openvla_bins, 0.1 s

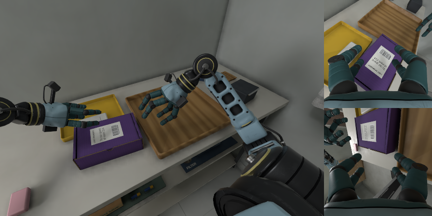R -29 23 510, -68 65 34, 65 32 69, 69, tips 19 -43 131, 19 43 131, -19 43 131, -19 -43 131. L -250 22 518, 54 5 84, 82 21 -54, 69, tips 19 43 131, 19 -43 131, -19 -43 131, -19 43 131. Base. Head -39 41. Camera 521, 0 -75 -66

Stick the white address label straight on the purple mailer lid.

128 128 128 128 128 128 161 128 128 128 128 128 128 128 128 128 128 128 128 133 126 141 123 131 126 158 128 128 128 128 128 128 128 128 128 128 128 128 128 128 128 128 128
